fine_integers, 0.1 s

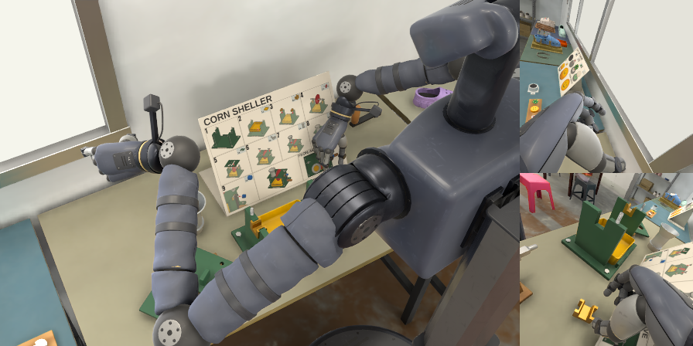R 449 -134 868, -24 -3 -97, -17 99 1, 24, tips 15 20 124, 15 74 126, 6 44 74, -10 40 66, -21 39 60. L 537 439 1221, 83 -15 -53, -18 -98 0, 51, tips 15 -2 125, 15 -93 125, 6 -44 74, -10 -40 66, -22 -39 60. Base. Camera -298 645 2071, 53 -37 -76, -57 -82 1
44943,-13435,86808,2493,-28889,168,2389,1508,1988,12438,1533,7402,12568,590,4351,7442,-1032,4026,6576,-2149,3925,5964,53711,43909,122124,26651,-2403,14718,5139,1480,-175,12451,1478,-9259,12514,624,-4371,7427,-984,-3993,6617,-2151,-3886,5969,0,0,0

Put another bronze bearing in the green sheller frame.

44858,-13922,85896,2493,-28899,213,2402,1494,1999,12439,1490,7459,12568,573,4372,7417,-1042,4030,6537,-2087,3941,5920,53723,43974,122042,26647,-2394,14712,5151,1535,-214,12479,1467,-9181,12514,625,-4371,7461,-990,-4001,6607,-2132,-3893,5969,-2,0,-1
